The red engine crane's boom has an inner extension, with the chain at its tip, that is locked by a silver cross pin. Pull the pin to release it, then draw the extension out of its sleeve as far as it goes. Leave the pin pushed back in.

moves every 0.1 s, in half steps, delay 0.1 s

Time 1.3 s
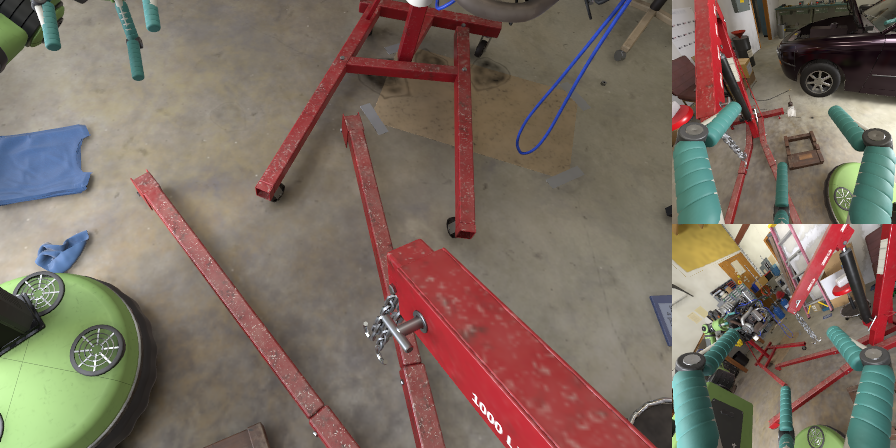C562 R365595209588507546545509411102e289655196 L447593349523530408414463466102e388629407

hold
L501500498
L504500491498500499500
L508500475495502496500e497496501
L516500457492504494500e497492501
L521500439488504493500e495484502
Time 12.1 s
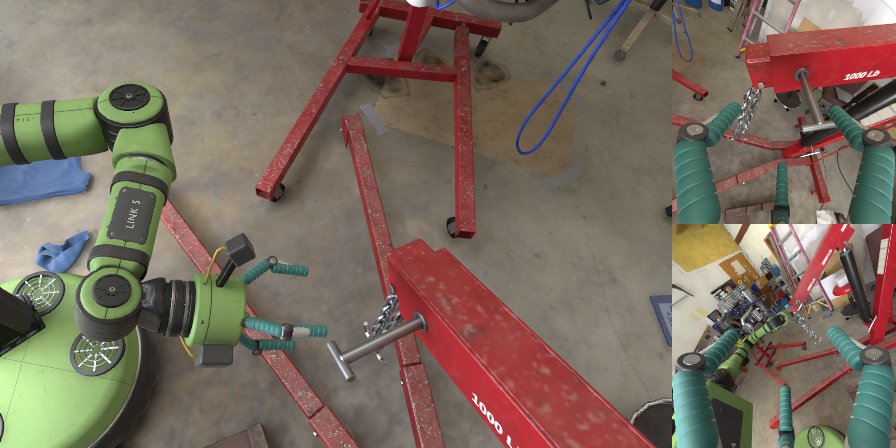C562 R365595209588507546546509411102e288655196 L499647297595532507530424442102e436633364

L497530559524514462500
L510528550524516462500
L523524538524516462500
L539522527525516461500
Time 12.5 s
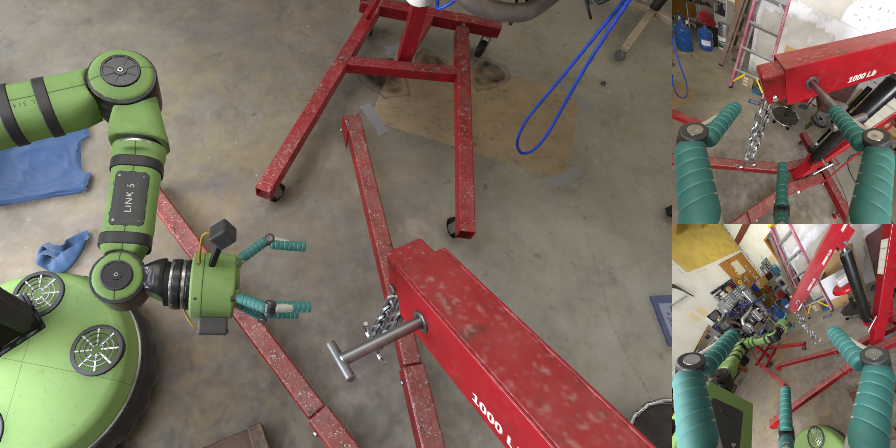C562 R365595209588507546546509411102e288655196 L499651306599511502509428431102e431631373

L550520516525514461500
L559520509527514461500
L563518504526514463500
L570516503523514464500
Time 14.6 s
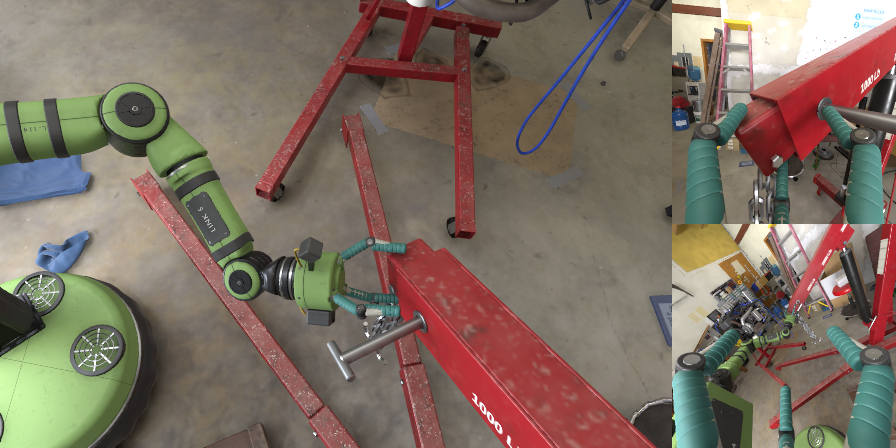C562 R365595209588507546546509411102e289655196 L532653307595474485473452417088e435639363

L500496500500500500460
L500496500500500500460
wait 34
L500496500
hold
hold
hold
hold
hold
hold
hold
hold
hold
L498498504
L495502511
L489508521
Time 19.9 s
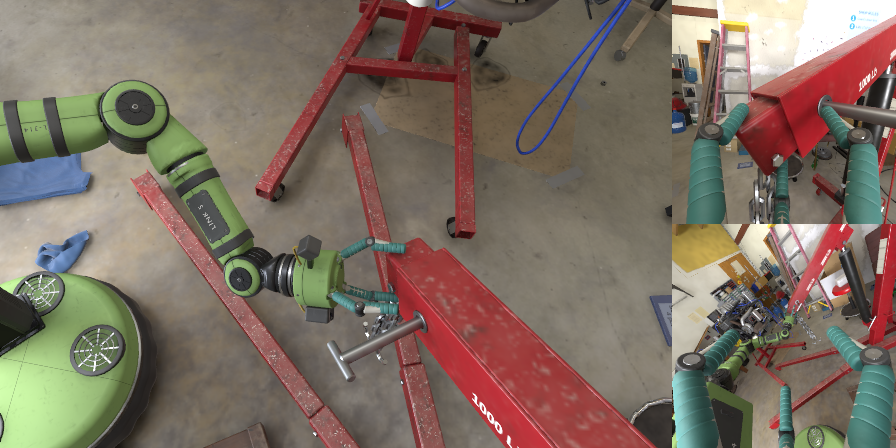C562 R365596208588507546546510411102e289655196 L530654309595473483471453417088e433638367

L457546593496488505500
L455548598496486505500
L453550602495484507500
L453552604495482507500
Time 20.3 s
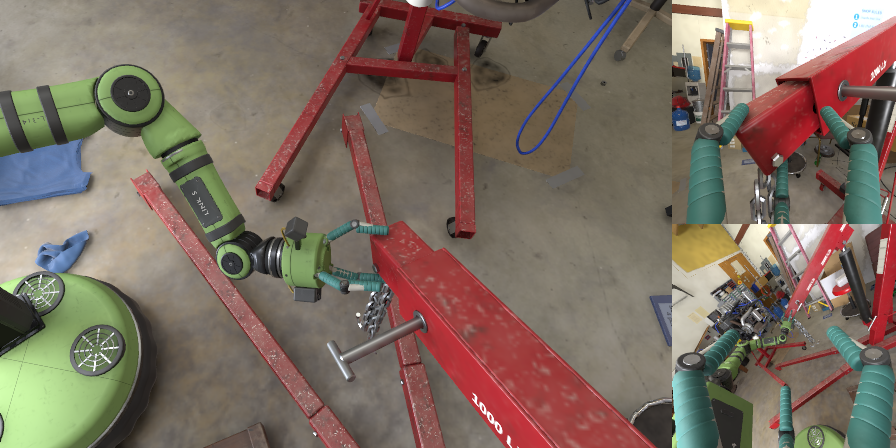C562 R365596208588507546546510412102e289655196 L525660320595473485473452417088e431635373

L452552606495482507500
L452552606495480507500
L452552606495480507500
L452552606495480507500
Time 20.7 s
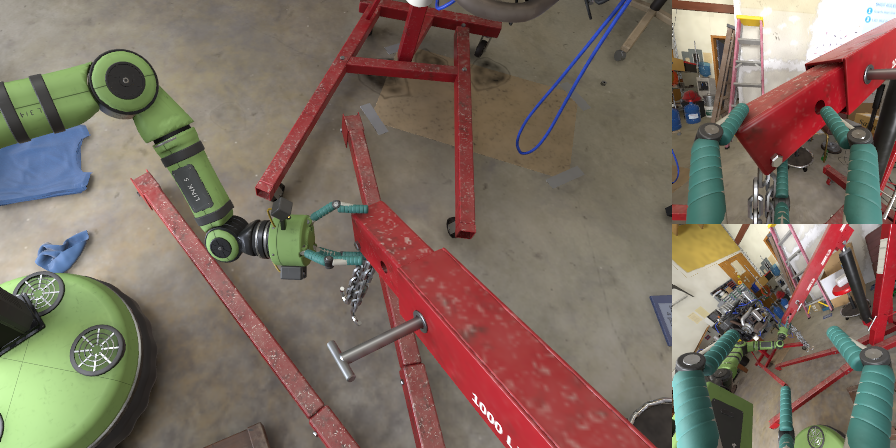C562 R365596208588507546546510412102e289655196 L519667333597476490479450416088e428633377

L452552606495480507500
L451554608495480507500
L451554608495480507500
L451554608495480507500
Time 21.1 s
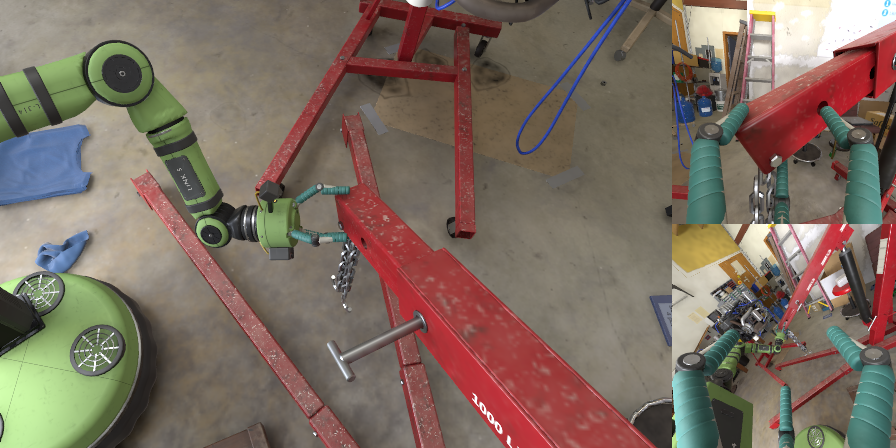C562 R365596208588507546546510412102e289655196 L514673345598478496485449415088e427631380

L451554608495480507500
L451554608495480507500
L452552606495482507500
L453550602496482505500
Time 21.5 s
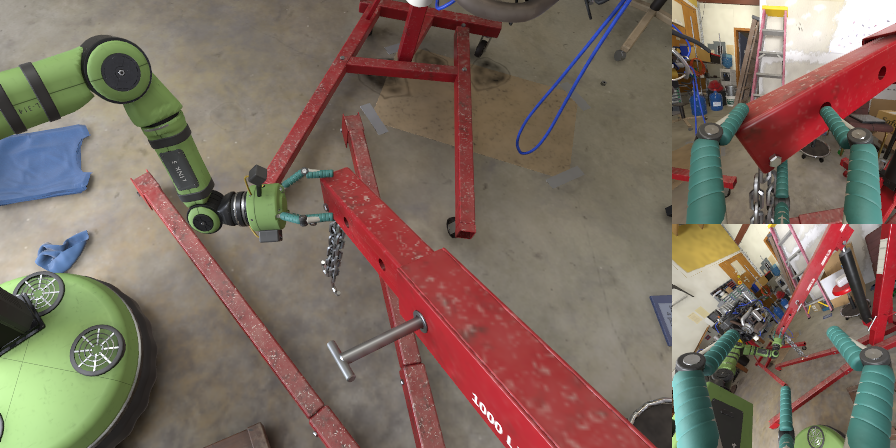C562 R365596208588507546546510411102e289655196 L508680358598481502492447415088e426631381

L455548598496484505500
L458544591
L460540585497488503500
L465536579
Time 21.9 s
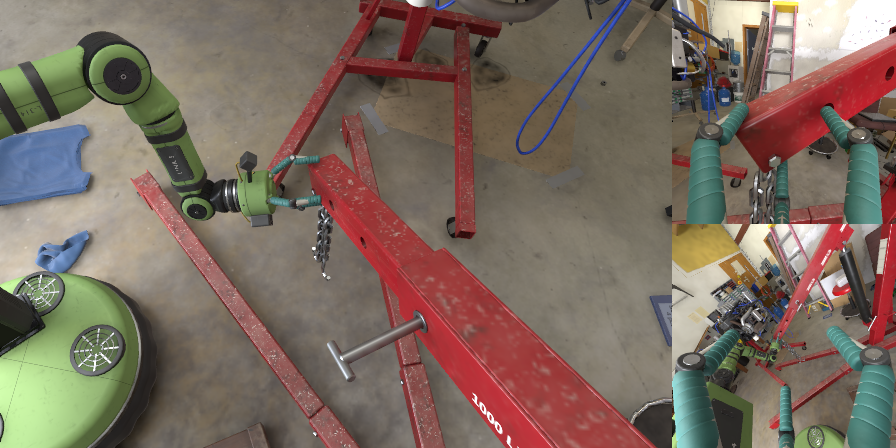C562 R365596208588507546546510411102e289655196 L502687369598483506495446416088e425632382

L468534571
L471530566
L474526558
L476524553
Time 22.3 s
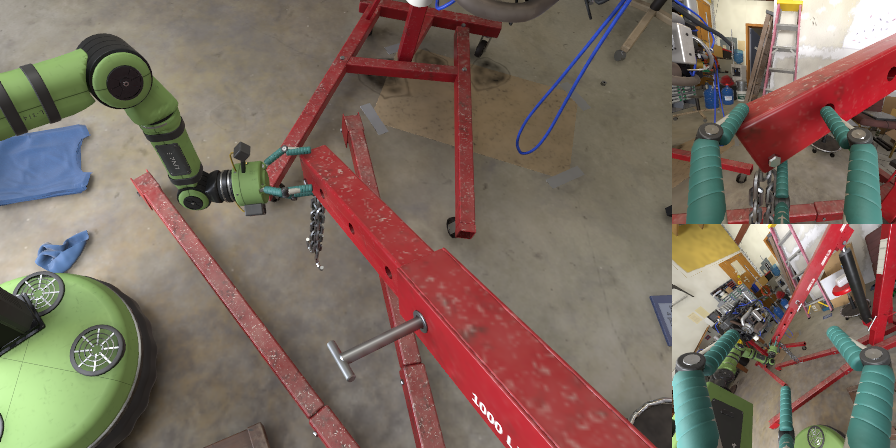C562 R365596208588507546546510411102e289655196 L499691377598483507496446416088e425633381

L479520545
L483516541
hold
L486512533498490504500
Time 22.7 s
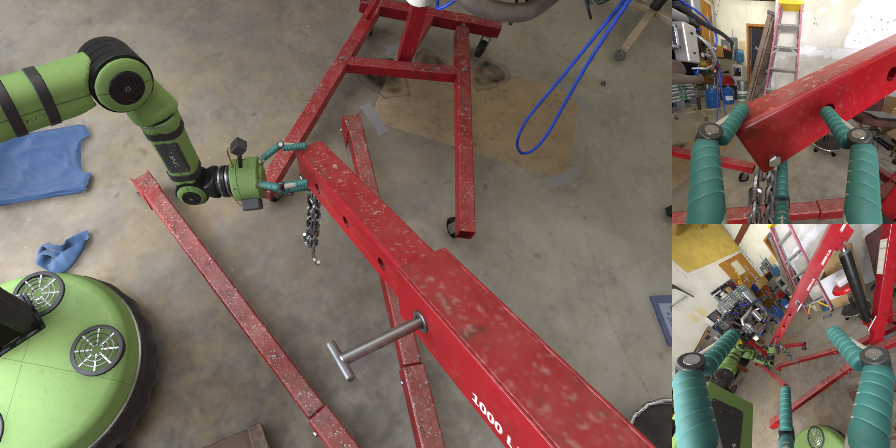C562 R365596208588507546545510411102e289655196 L497692380598482506496446416088e425635381

hold
hold
hold
hold
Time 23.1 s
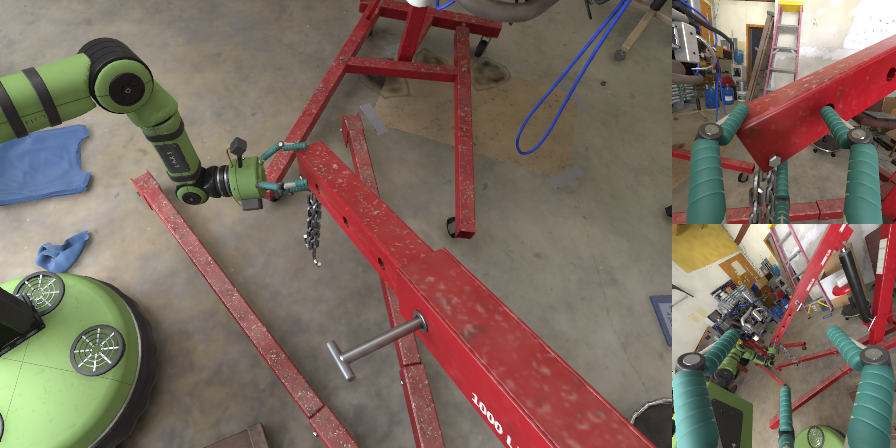C562 R365596208588507546546510411102e289655196 L497692380598482506496446416088e425635381

hold
hold
hold
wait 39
L492506518498490504514
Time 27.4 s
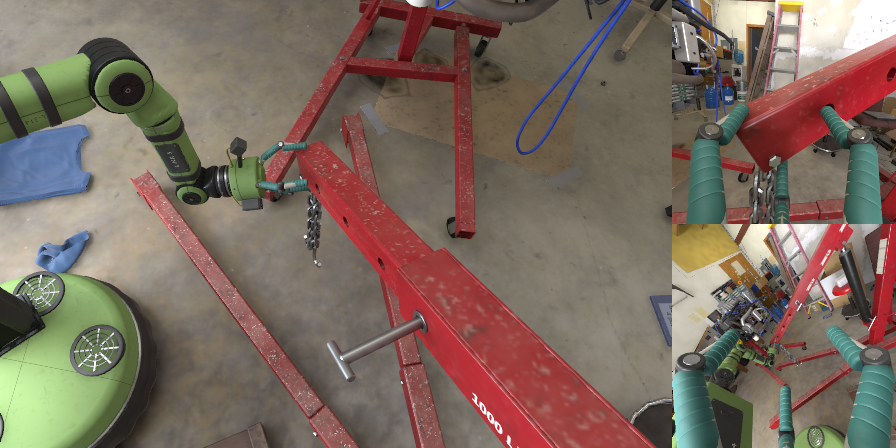C562 R365596208588507546546510411102e289655196 L497692380598482506496446416088e425635381

L498500506
L501496492
L503496482
L486500486
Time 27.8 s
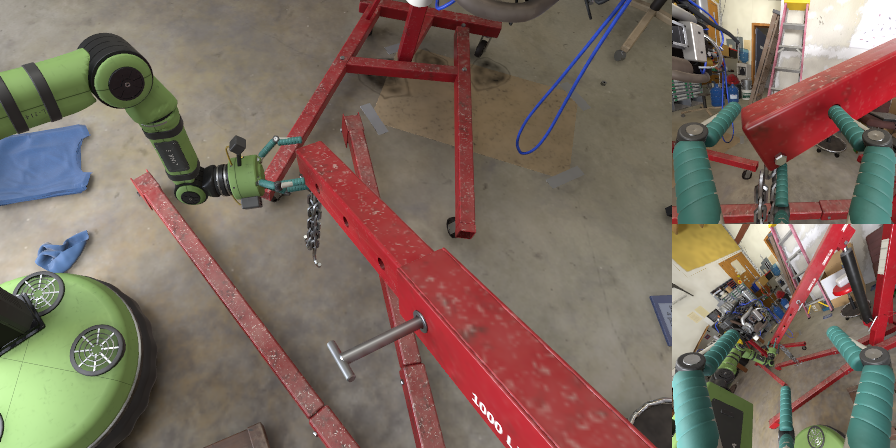C562 R365595209588507546546509411102e289655196 L497692380598484510500445416102e425634382

L463506491
L435508490
L418504479498500504500
L426484450494498508500
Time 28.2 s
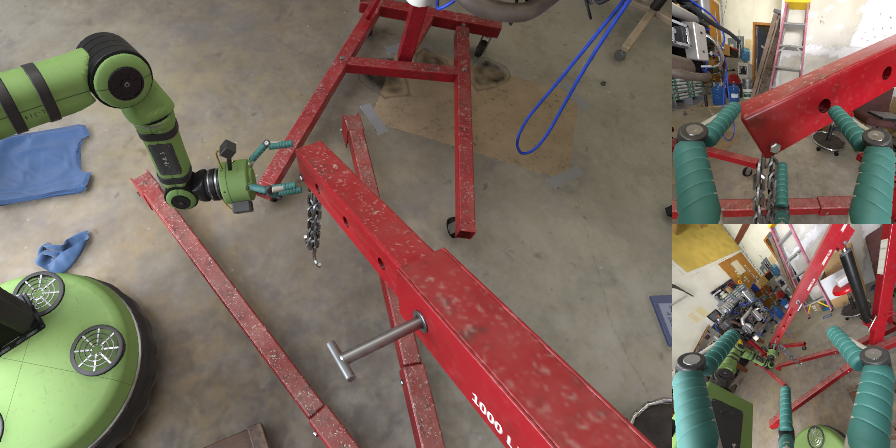C562 R365595209588507546546509411102e289655196 L489693378598484511500445417102e425633382

L446462421487498516500
L477442399483496521500
L496432388479496524500e482436523
L510426383479496526500
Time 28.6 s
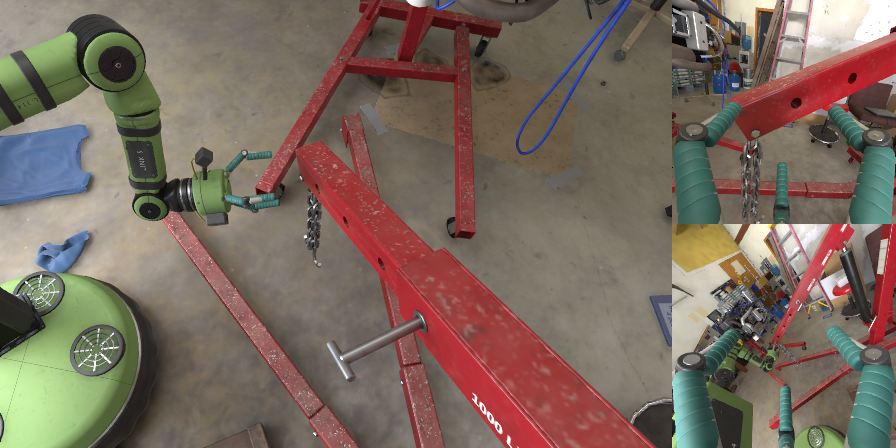C562 R365595209588507546546509411102e289655196 L483686365599495514508439421102e423624384

L515424381479498526500
L517424381479498526500
L517424381477498525500
L517424381476498527500
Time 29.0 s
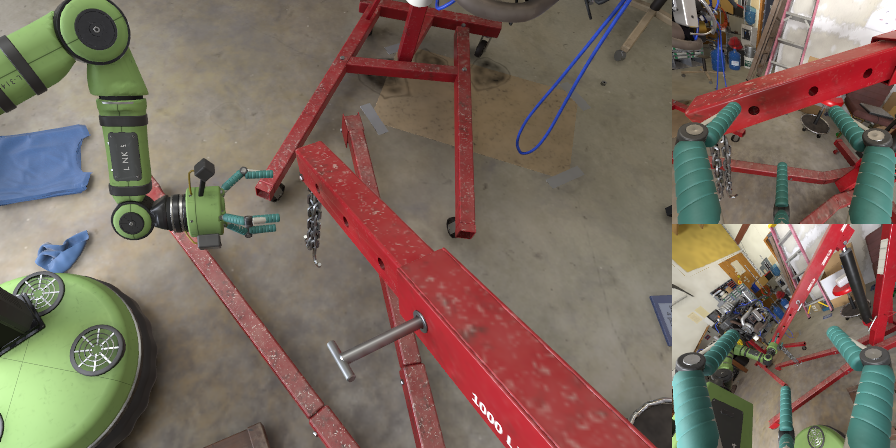C562 R365595209588507546546509411102e289655196 L485674346598511516520432429102e421619387

L515424381476498527500
L515424381478498528500
L515426381479498526500
L517426381479498526500
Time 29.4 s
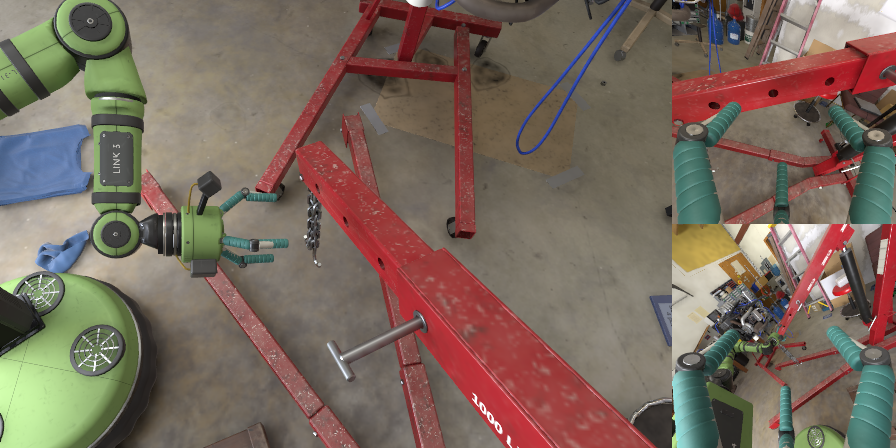C562 R364595209588507546545509411102e289655196 L488662328595528516531427439102e424622383

L519428380479498526500
L524430380479498526500
L527434377479498524500
L532438377480498522500e556534380
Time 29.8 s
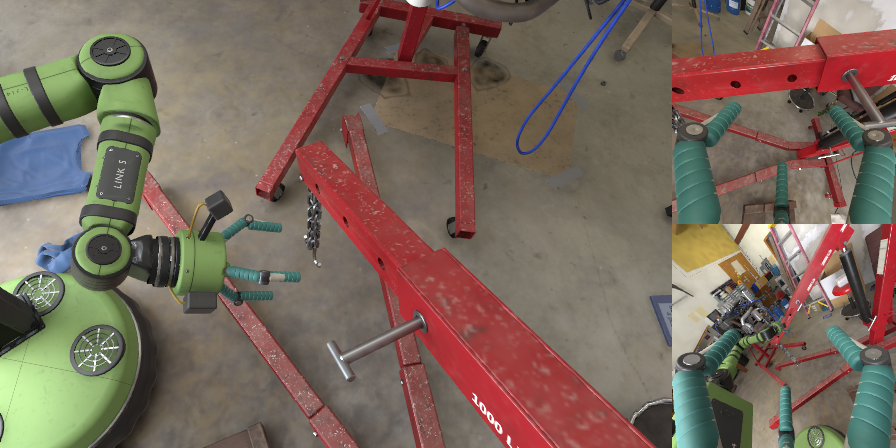C562 R365595209588507546545509411102e289655196 L492651309590542513543426448102e433630371

L536444376480498522500
L541450381483498519500
L544458388484498517500
L551474408488498514500
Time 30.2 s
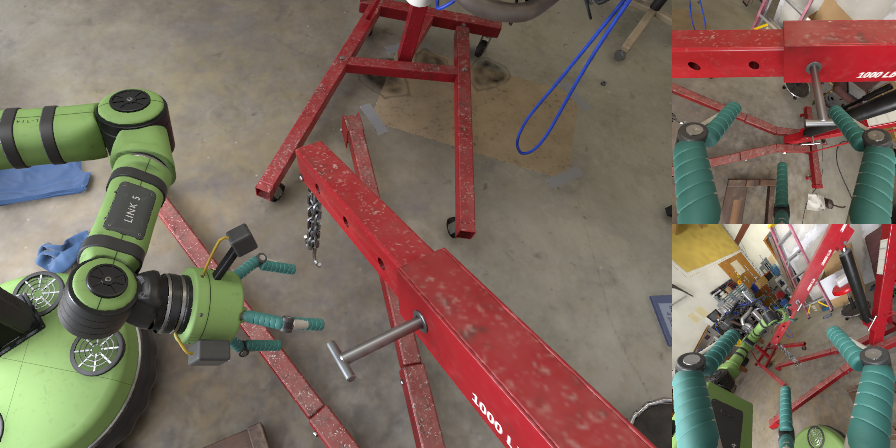C562 R365595209588507546545509411102e289655196 L498643290584554510552427456102e440633350

L557494430491498511500
L560514460
L557526482
L548530498
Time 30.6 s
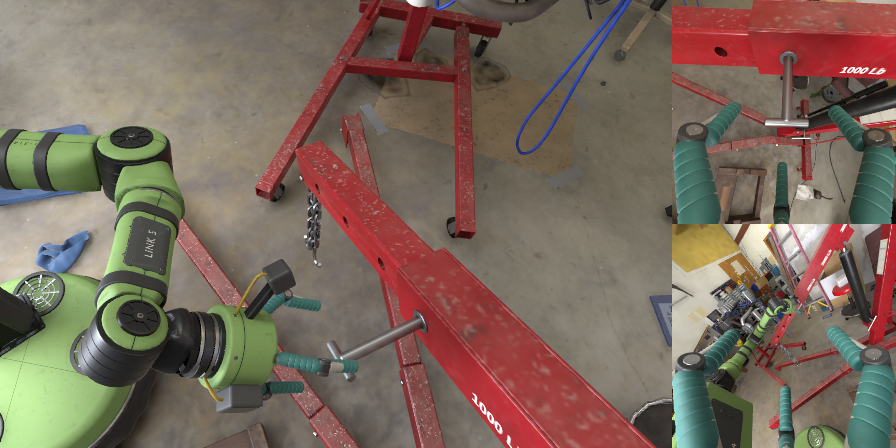C562 R365595209588507546545509411102e289655196 L507643281580559509557428459102e441633339

L537526505
L524518505
hold
hold
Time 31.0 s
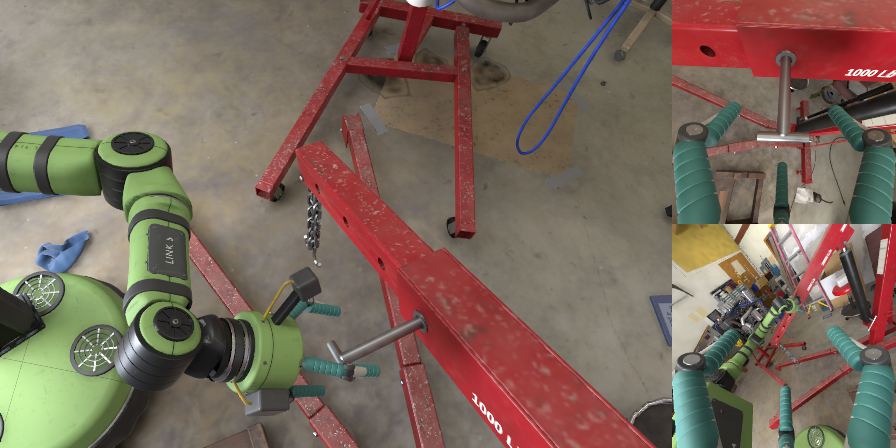C562 R365595209588507546545509411102e289655196 L511646281581558509556428459102e441634338

L502500501
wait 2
L500500500498500499460
L500500500498500499460
L500500500500500500460
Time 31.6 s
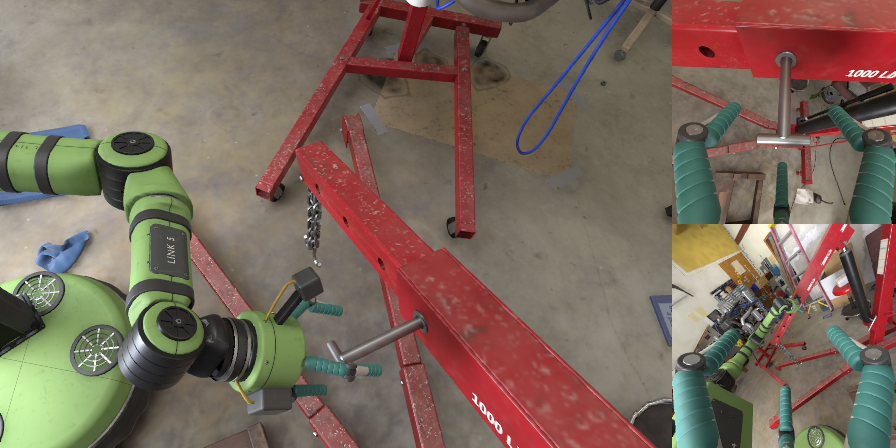C562 R365595209588507546546509411102e289655196 L512646281581558509556428460100e441635339

L500500500500500500460
L500500500500500500460
L500500500500500500460
L500500500500500500463
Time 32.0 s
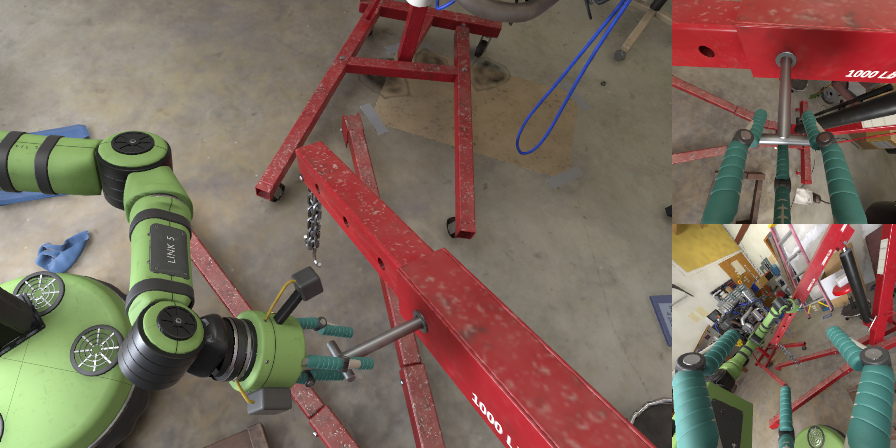C562 R365595209588507546546509411102e289655196 L512646281581558508556428460024e441635339

hold
L503496503
L510496506
L521496513
L537496520
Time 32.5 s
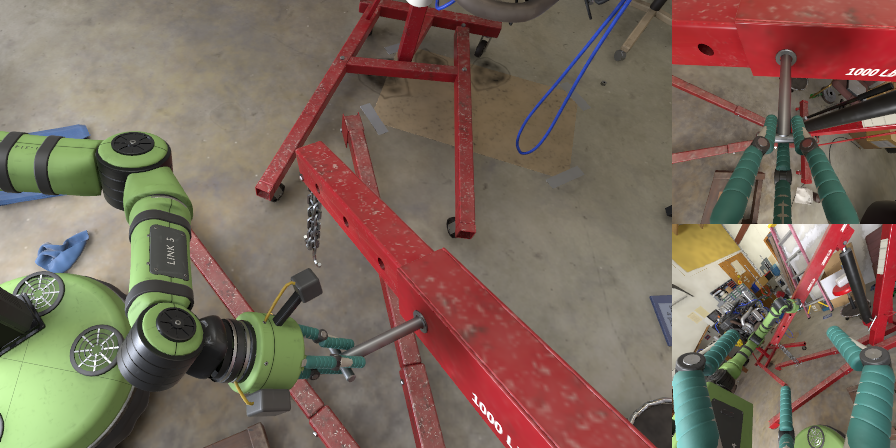C562 R364595209588507546546509411102e289655196 L511647281581558508556428459020e441635339

L553496528
L566496534
L572496536
L570496535
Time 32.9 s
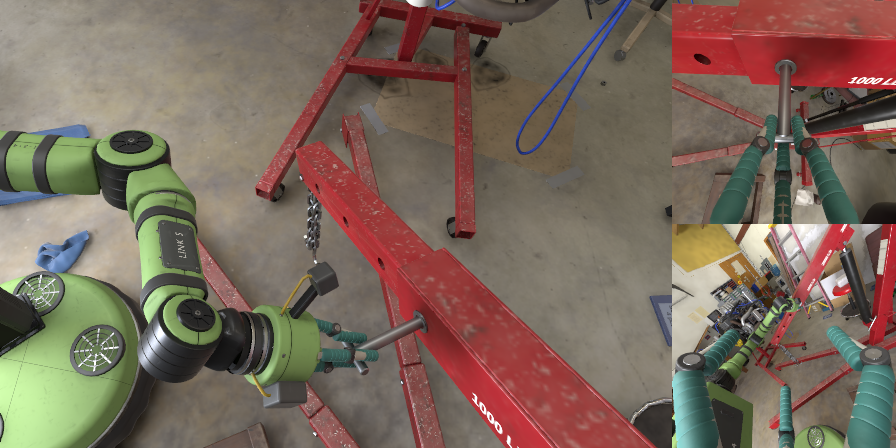C562 R364595209588507546546509411102e289655196 L518647284581559508556428459020e441634339

L564498533
L557498530
L549498527
L543498522
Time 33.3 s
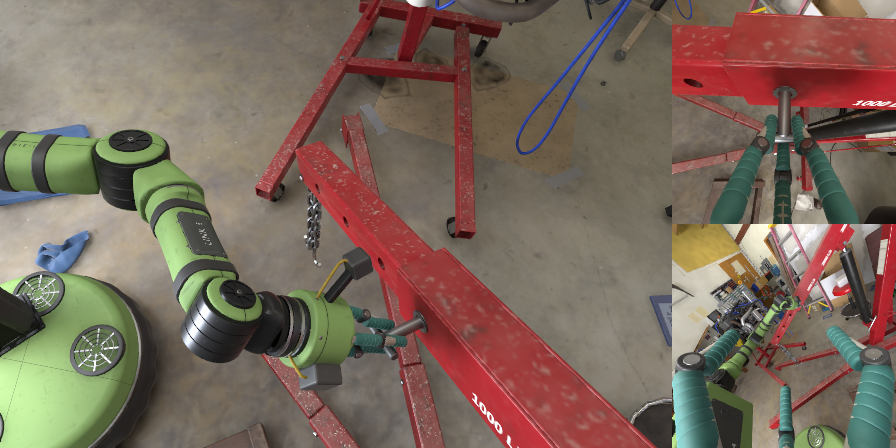C562 R364595209588507546545509411102e289655196 L526647288581559508556428459020e441633338

L535498519
L526498515
hold
hold
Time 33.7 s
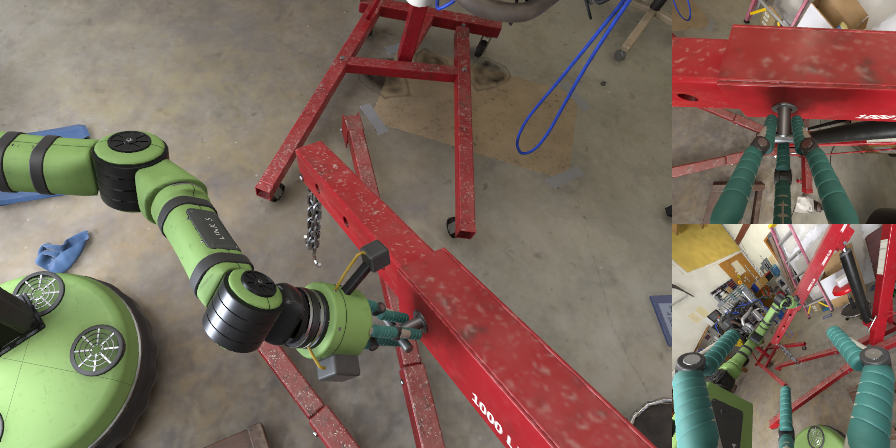C562 R364595209588507546546509411102e289655196 L529647290581559508556428459020e441633338

hold
L510498506499498497540
L504500502499498497540
L500500500499498497540
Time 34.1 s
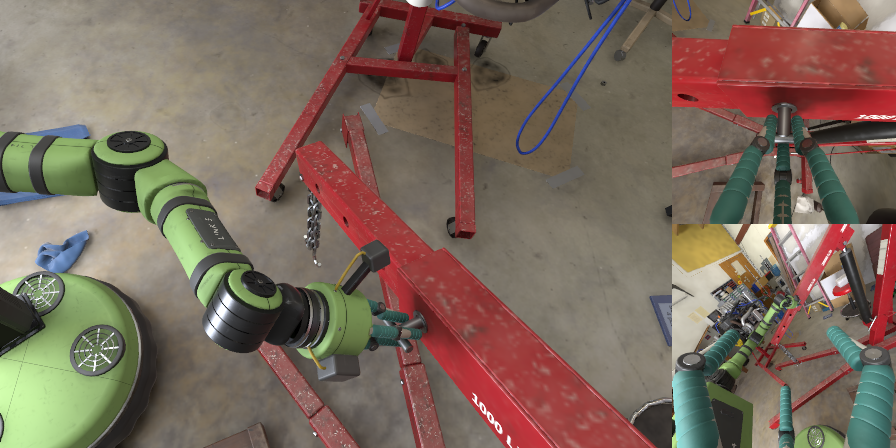C562 R364595209588507546546509411102e289655196 L530646291581558508556428460034e441633338

L493502495500500500540
L493498495500500500540
L494498498500500500529
L486492498
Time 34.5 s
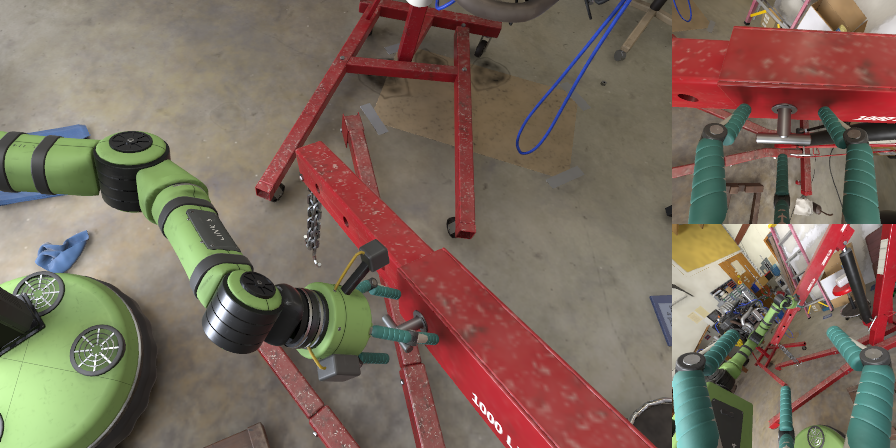C562 R364595209588507546546509411102e289655196 L529647290581558509556428460101e441633338

L473480497
L452466495
L438454494
L430448492
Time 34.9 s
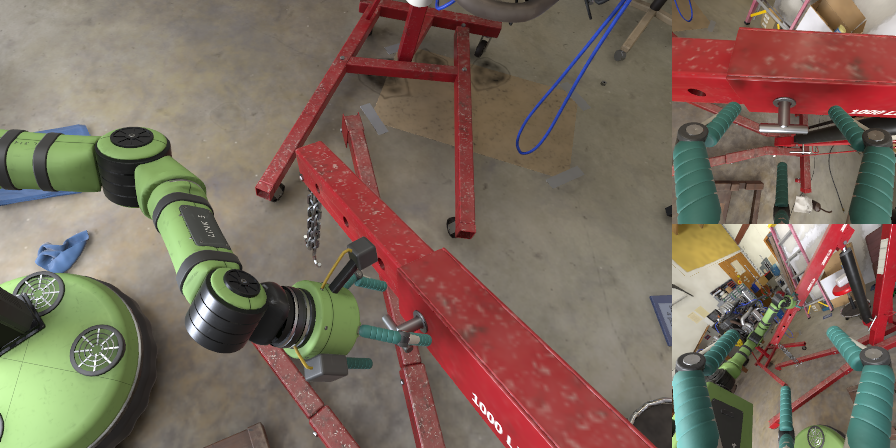C562 R365595209588507546546509411102e289655196 L523642289581558508556427460102e441632340

L427448494
L433452494
L440458494e500482511
L450464495
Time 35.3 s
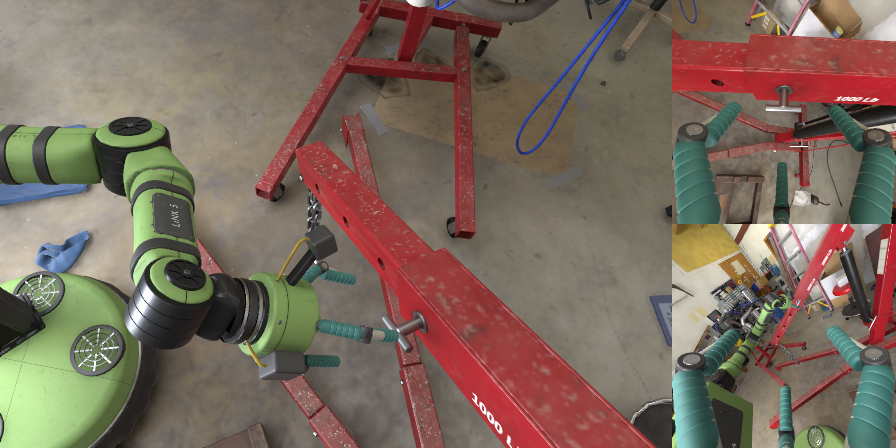C562 R365595209588507546546509411102e289655196 L513635288581558508556427460102e441630342

L460470497
L473482497
hold
hold
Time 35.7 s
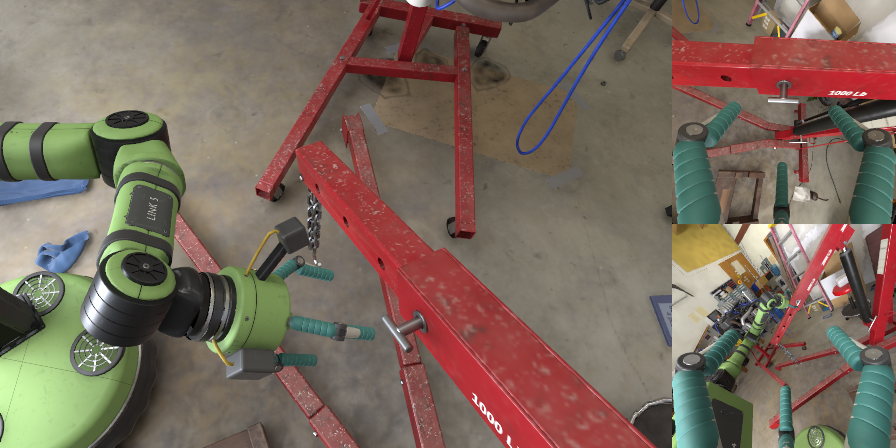C562 R365595209588507546546509411102e289655196 L507631288581558508556427460102e441629343

hold
hold
hold
hold
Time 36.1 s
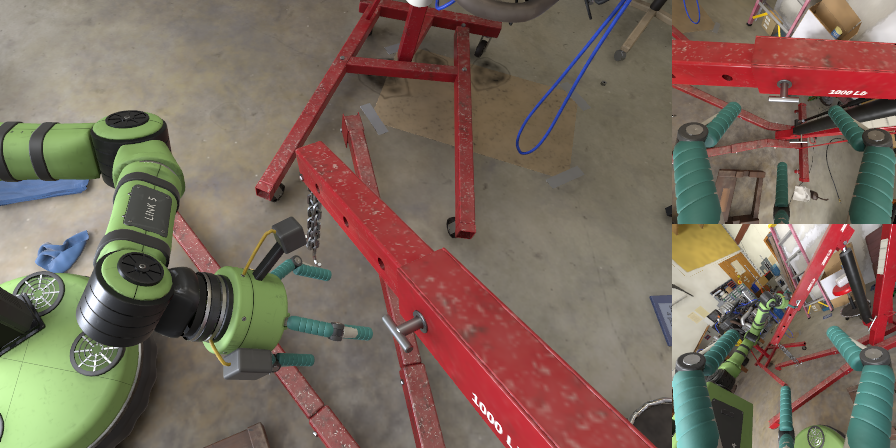C562 R365595209588507546546509411102e289655196 L507631288581558508556427460102e441629343

hold
hold
hold
hold
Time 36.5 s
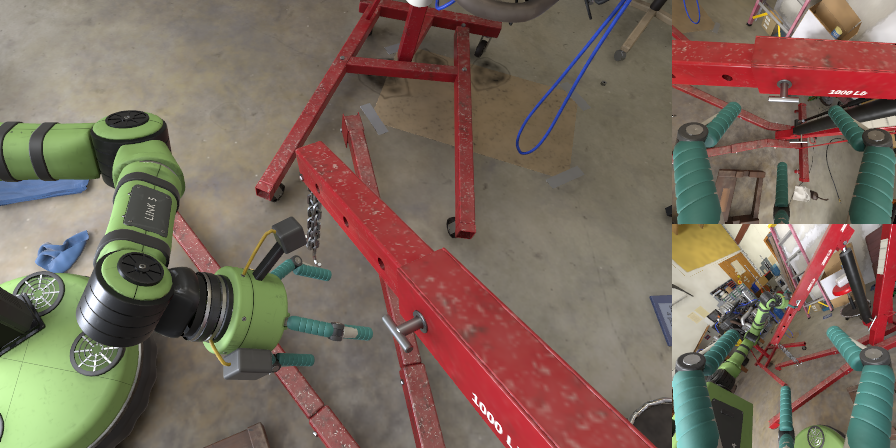C562 R365595209588507546546509411102e289655196 L507631288581558508556427460102e441629343

done
